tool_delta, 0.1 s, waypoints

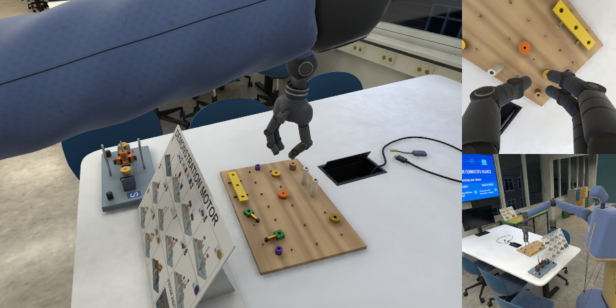R 160 506 772, -6 100 4, -79 -7 61, 25, tips 0 -24 177, 15 23 178, -15 23 178. Base. Camera 650, 0 56 83, 100 1 0

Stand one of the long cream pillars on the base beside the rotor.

R468451517502499500501t500500500i500500500m500500500 B500500500
